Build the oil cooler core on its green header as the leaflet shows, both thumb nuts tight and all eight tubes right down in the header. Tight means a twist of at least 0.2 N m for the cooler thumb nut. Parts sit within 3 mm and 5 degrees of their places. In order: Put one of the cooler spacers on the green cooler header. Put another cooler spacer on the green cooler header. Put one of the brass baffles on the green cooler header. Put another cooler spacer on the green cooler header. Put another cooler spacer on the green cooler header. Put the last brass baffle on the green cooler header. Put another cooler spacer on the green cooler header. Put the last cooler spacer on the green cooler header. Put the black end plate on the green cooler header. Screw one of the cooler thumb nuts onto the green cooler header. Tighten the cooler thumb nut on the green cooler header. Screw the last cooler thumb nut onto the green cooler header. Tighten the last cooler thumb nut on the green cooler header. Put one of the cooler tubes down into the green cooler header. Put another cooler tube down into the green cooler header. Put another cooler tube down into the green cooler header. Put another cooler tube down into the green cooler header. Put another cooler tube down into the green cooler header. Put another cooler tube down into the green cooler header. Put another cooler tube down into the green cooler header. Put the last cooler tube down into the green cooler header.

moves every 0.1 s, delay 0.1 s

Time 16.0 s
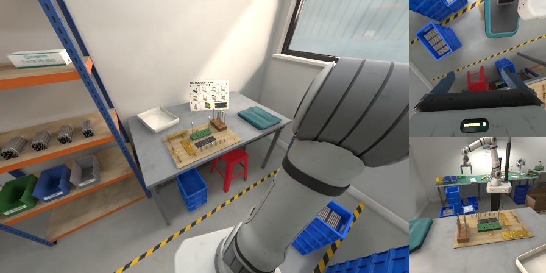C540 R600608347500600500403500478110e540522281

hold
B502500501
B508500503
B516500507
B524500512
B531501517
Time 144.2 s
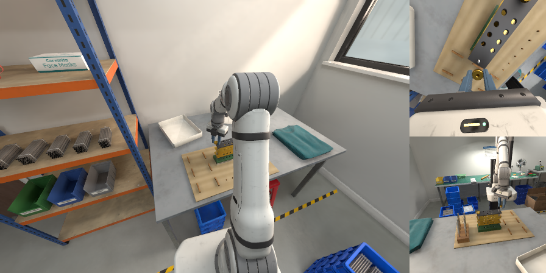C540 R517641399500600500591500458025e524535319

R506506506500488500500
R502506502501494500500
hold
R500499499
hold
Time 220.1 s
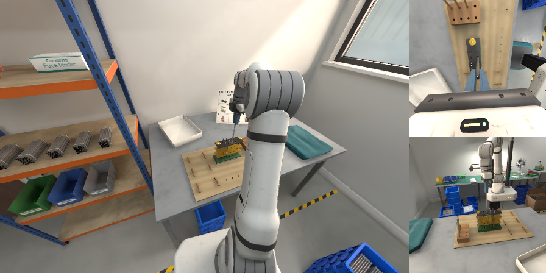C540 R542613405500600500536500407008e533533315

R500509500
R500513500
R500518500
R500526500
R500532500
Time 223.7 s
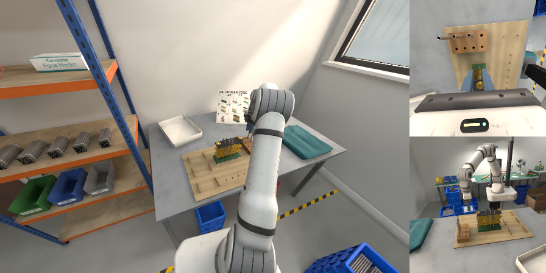C540 R577639425500600499536499407020e551556340

R535514518
R523517512
R511520506
R503520502
R500517500
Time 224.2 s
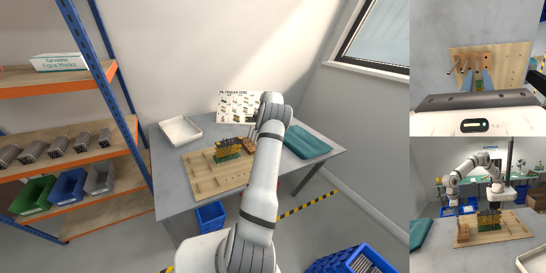C540 R588649431500600499536499407020e557567346

R500510500
R500503500
hold
hold
R500500500501500500481
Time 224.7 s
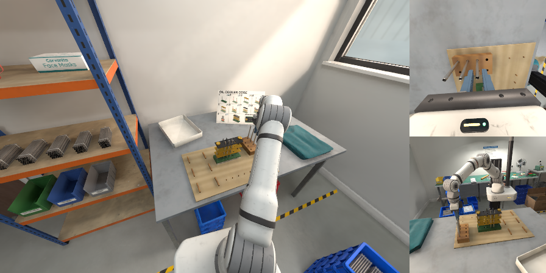C540 R588652431500600499536499407020e558567347

hold
hold
hold
hold
hold
R500496500
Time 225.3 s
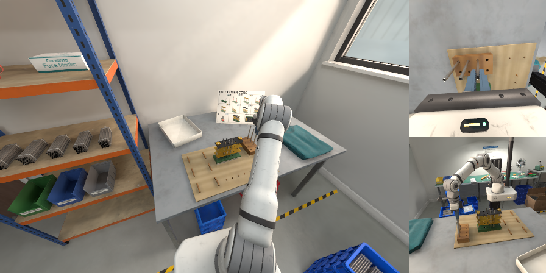C540 R588652431500600500536500407008e557567346

R500490500
R500478500
R499465500
R498455499
R495450498
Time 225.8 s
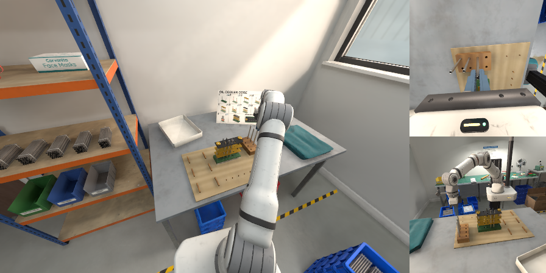C540 R588637431500600500536500407008e556563344

R488449495
R480451492
R471456488
R463465485
R456474483499500500500
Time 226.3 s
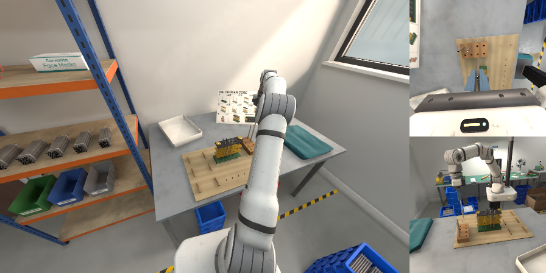C540 R575613426500600501536500407008e549551336

R452483482
R451489481
R450493480
R452498481
R457504483
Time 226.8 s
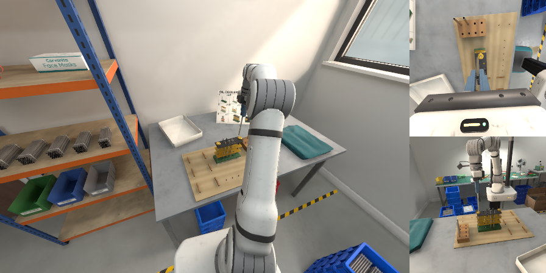C540 R548607416501600500536500407008e536539324

R469509488
R483512493
R493510497
R498505499
hold
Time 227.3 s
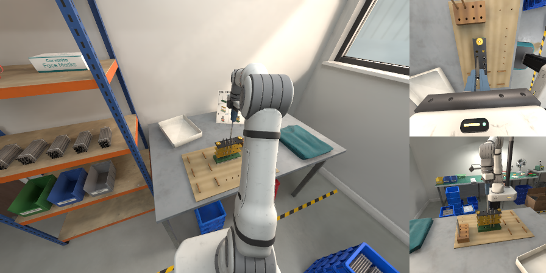C540 R539612412500600500536500407008e532536320

hold
hold
R500502500
R501504500
R501507500
R500509499
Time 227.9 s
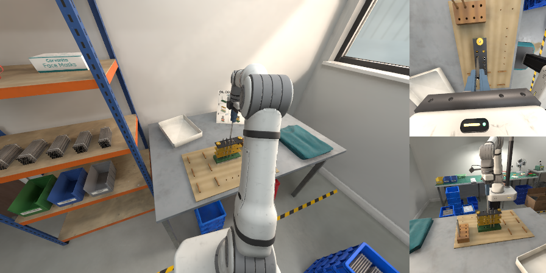C540 R539614412500600500536500407008e532537321

R500513499
R500518500
R500526500
R500532500
R500534499
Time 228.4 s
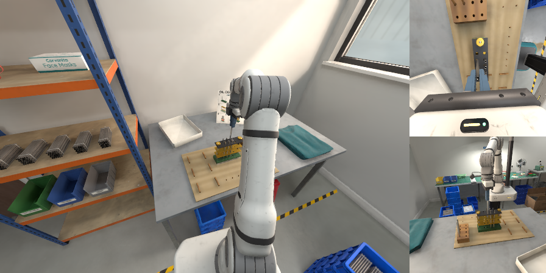C540 R539626412500600500536500407008e533538323

R500533499
R500533499
R500533500
R500527500
R500521499
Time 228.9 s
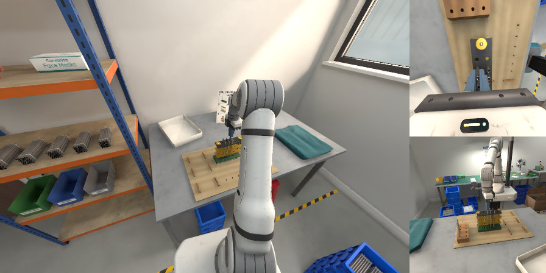C540 R539644412500600500536500407008e533542329

R500514499
R501510499
R500505499
R500502499
hold
hold
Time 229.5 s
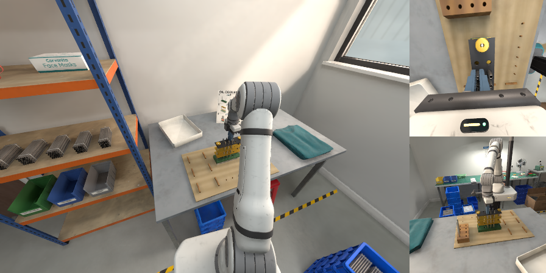C540 R539648412500600500536500407008e533544331

R500500500500500500500
hold
hold
hold
R500500500500500500512
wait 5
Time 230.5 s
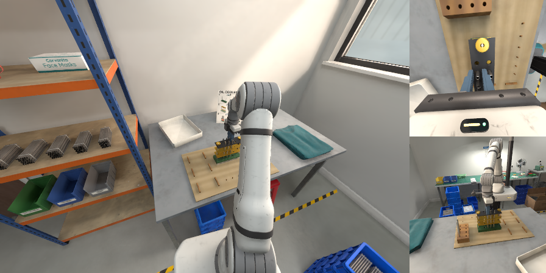C540 R539648412500600500536500407020e533544331

R500497500
R500491499
R502486500
R504484502
R510485506
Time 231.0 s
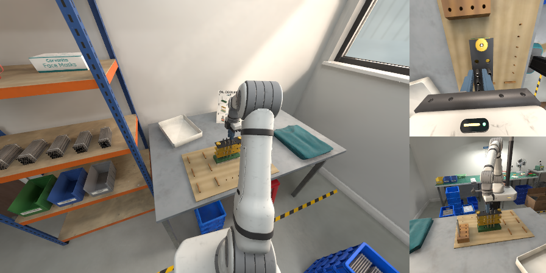C540 R540643412500600500536500407020e533542329

R521490512
R533495519
R541500525
R545502527
R546503527
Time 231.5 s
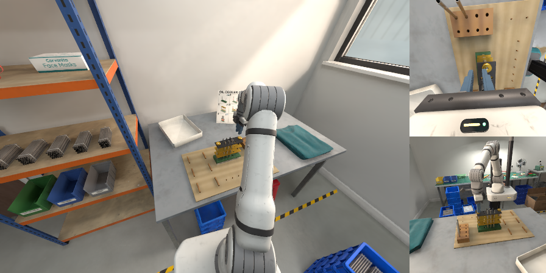C540 R558641423500600500536500407020e542550337

R546504527
R546505527
R543507526
R536509521
R526511515
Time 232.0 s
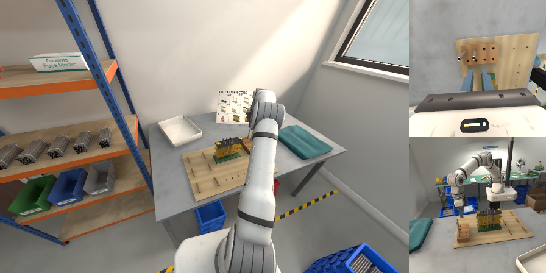C540 R581644437500600500536500407020e554570349

R514514508
R505516503
R500514501
R500511500
hold
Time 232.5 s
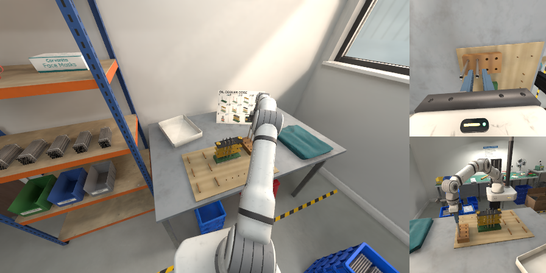C540 R585651439500600500536500407020e556576352

R500501500
hold
hold
hold
R500499500500500500481
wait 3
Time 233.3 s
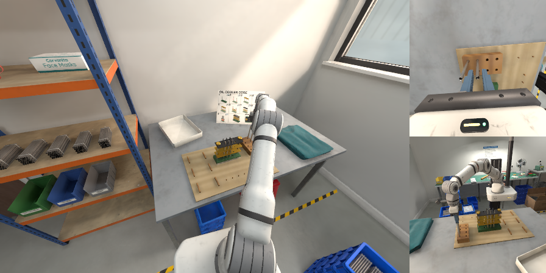C540 R585652439500600500536500407015e556576352

hold
hold
hold
R500495500
R500487500
R500475499
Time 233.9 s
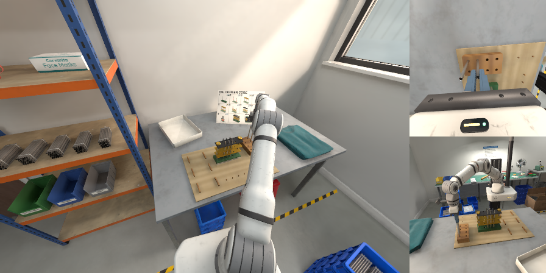C540 R585650439500600500536500407008e556575352

R499464499
R498455498
R495450496
R490449491
R484452486
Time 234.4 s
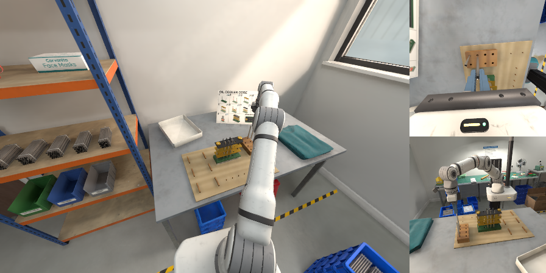C540 R583628438500600500536500407008e554568348

R477458480
R470465474
R465475470
R461483467
R460490466
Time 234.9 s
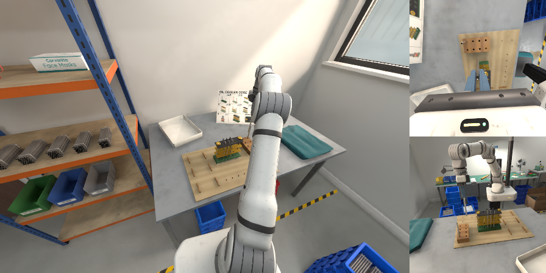C540 R566609423500600501536500407008e544547332

R460494466
R463500469
R469506474
R479510482
R489512491
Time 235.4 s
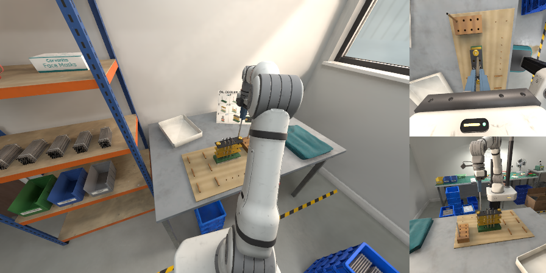C540 R549609409500600500536500407008e535534317

R497508497
hold
R500500500
hold
hold
hold
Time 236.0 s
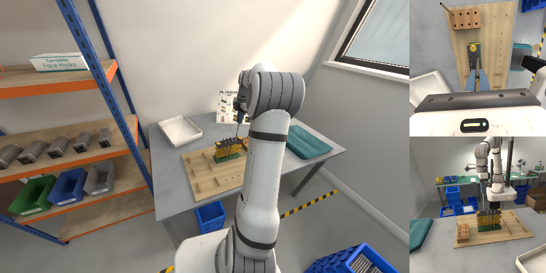C540 R547612407500600500536500407008e535534317

R500502500
R500504500
R500507500
R500509499
R500513499
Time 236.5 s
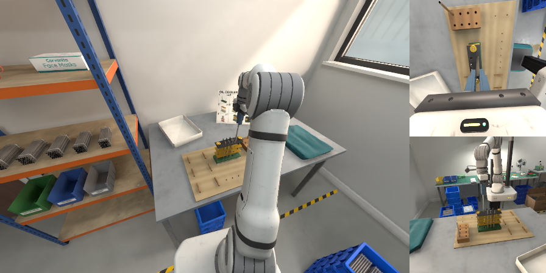C540 R547615407500600500536500407008e535535317

R500518500
R500525500499500500500
R500531500
R500534500
R500534500
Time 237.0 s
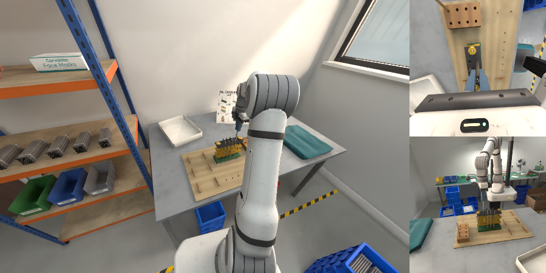C540 R547631407500600499536499407008e536537321

R500534499
R500532499
R500527499
R500521500
R500515500
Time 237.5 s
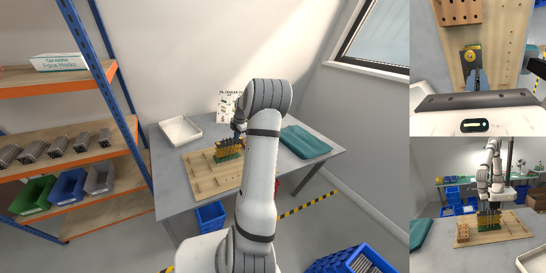C540 R547646407500600500536500407008e536541327

R500510499
R500505499
hold
hold
R500500500
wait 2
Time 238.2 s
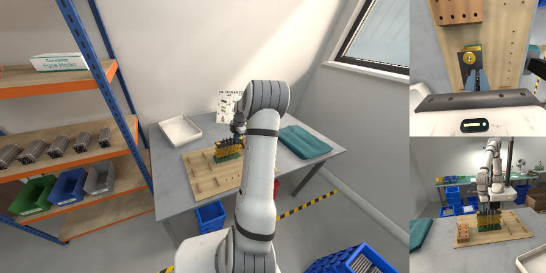C540 R547648407500600500536500407008e536542328

hold
R500500500500500500512
hold
hold
hold
R500497499
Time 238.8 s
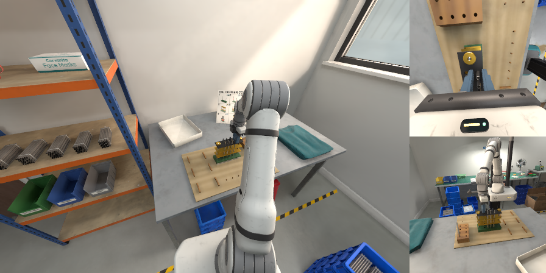C540 R547648407500600500536499407020e537542328

R500491499
R501485500
R503480503
R508479509500500499500
R517484519501500498500
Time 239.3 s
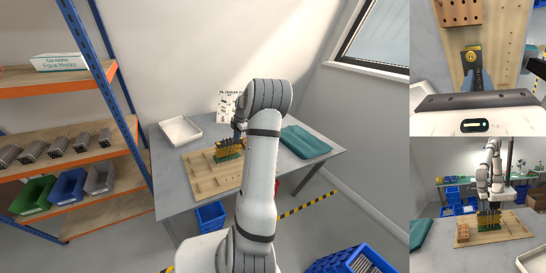C540 R549640409501600500536499407020e537540326

R525492529501500497500
R532499536501500496500
R535503540502500495500
R536505541503500494500
R536507541503500494500
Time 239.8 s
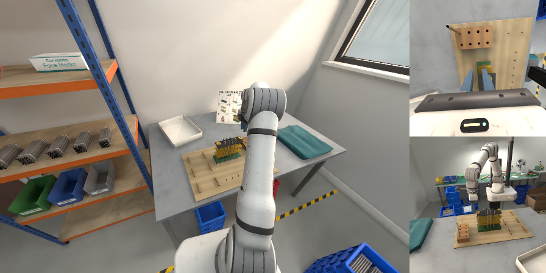C540 R567639431510599503536499407020e543553339

R535509541502500494500
R533511538502500495500
R527512531502500496500
R520512522
R511515512
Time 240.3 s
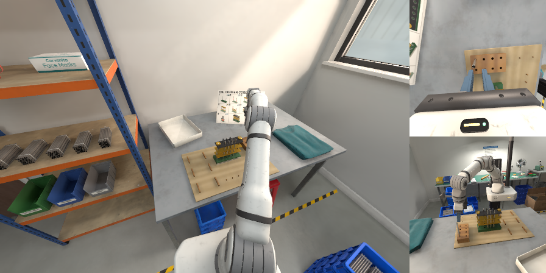C540 R581645446516599505536499407020e550575354

R504517505501500499500
R501514501
R500510500
R500505500
hold
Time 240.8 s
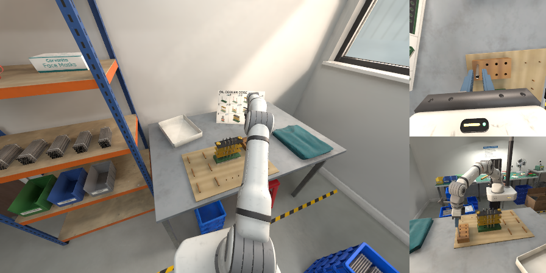C540 R582652448517598506536499407020e550578355

hold
hold
R500500500500500500481
hold
hold
hold
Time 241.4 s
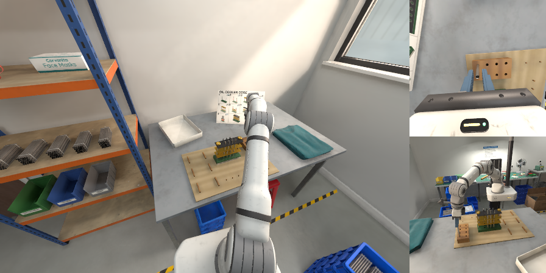C540 R582651448517598506536499407008e550578355

hold
hold
R500497500
R500491500
R500482500
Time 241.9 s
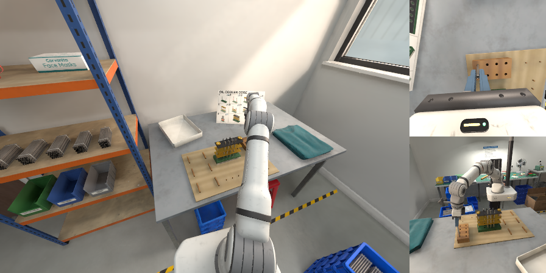C540 R582650448517598506536499407008e550578355

R500470499
R498460498
R494455494
R487455488
R478461480
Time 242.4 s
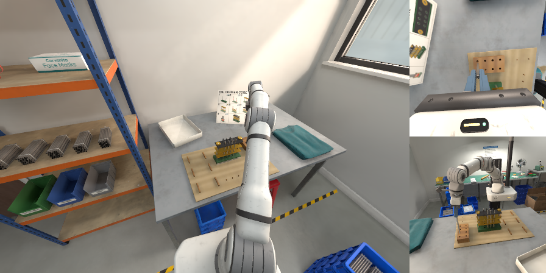C540 R579629445517598506536499407008e548570351

R471468473
R466473469
R465476467
R464478467
R464478467
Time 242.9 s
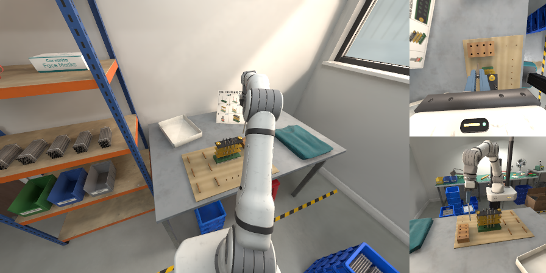C540 R562615429517598506536500407008e538547334

R465479468
R468484471
R475493477
R482503484
R490510491
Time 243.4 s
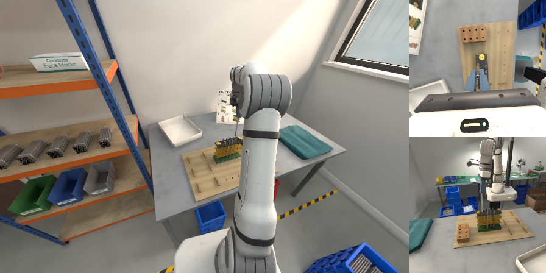C540 R546609415517598506536499407008e531536320

R496511496
hold
R500501500
R500500500
hold
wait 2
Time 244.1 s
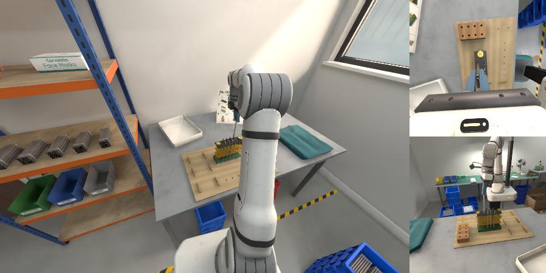C540 R545612414517598506536499407008e531536319

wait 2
R500502500
R501505499
R501507499
R500509500
R500513500
R500523500
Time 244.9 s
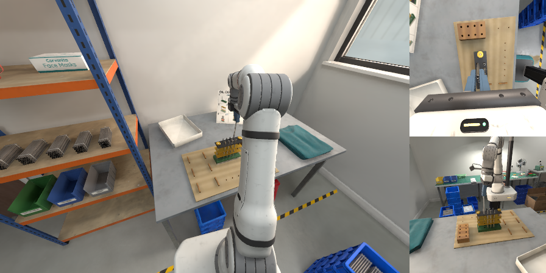C540 R545614414517598506536500407008e531536320

R500536501
R500547501
R500560502
R501493507500500500500
hold
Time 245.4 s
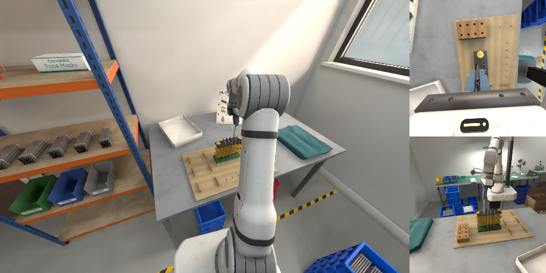C540 R545619414518598506536499407008e531536320

hold
hold
hold
R502494500
R505488501
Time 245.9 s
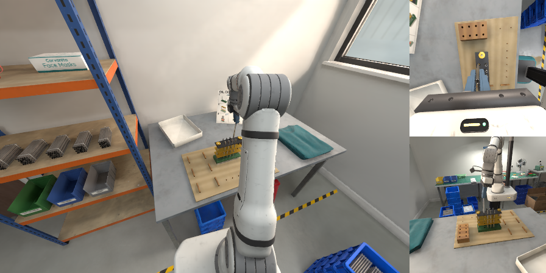C540 R546616415517598507536501407008e531536320

R513488504
R522492509
R532499513
R539505515
R542513516499500500500
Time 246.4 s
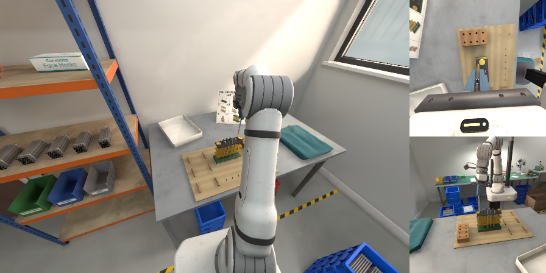C540 R557613419517598507536500407008e537540325

R540520515
R534529513
R527535510
R520541507
R513544505
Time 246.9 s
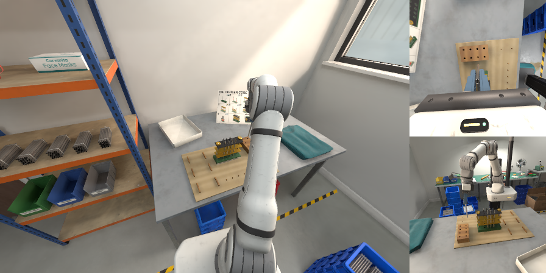C540 R576630427517598506536500407008e545549335

R507539503
R503531501
R501522500
R500514500
R499507499
